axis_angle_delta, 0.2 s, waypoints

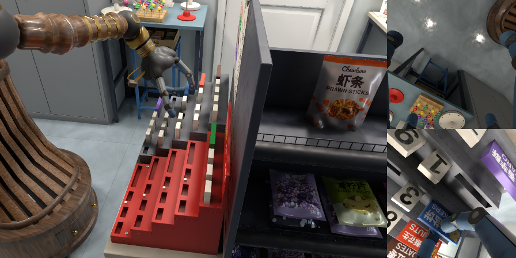R 759 119 111, 59 12 -80, -19 98 0, 195, tips 0 -142 158, -10 0 161, 0 140 160, -32 0 184. L 426 614 403, 0 0 -100, 0 -100 0, 195, tips 0 110 179, 110 0 179, 0 -110 179, -110 0 179. Camera 1040 -727 665, -21 75 -62, 96 29 4

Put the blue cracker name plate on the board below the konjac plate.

right position: -0.1 0.0 0.1; thumb: 0.0 0.0 0.0; index: -0.1 0.0 -0.2; middle: 0.0 -0.1 -0.1; ring: 0.5 -0.1 -0.1
left position: 0.0 0.0 0.0; rotation: 0.72 -0.69 0.01 0.1
